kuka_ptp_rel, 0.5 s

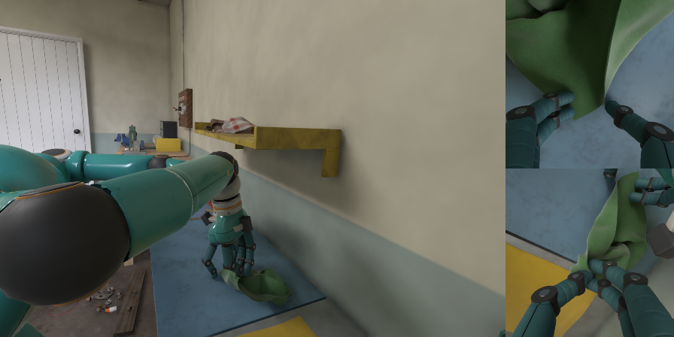R joints 115 87 -74 113 92 -83 19, 533 -271 107, 24 -1 -97, 79 58 19, 0, tips 0 -3 146, 12 7 148, -12 -1 145. L joints 123 15 -78 58 -88 88 -97, 537 -130 17, 0 0 -100, -97 -23 0, 38, tips 0 28 145, 12 -27 147, -12 -27 146. Torso joints 339. Base. Camera 335 -725 427, 42 89 -18, 91 -42 4

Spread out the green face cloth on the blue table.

R: PTP_REL {A1 -0.01, A2 -0.04, A3 -0.01, A4 -0.08, A5 0.00, A6 0.00, A7 -0.04}
R: GRIP(0.2)
L: PTP_REL {A1 0.22, A2 0.49, A3 -0.82, A4 2.29, A5 -1.46, A6 -0.85, A7 2.01}
L: GRIP(22.5)
L: SET_thumb({thumb_x 0.0, thumb_y -7.4, thumb_z -0.1})
L: SET_index({index_x 0.0, index_y 9.3, index_z 0.0})
L: SET_middle({middle_x 0.0, middle_y 7.6, middle_z -0.5})
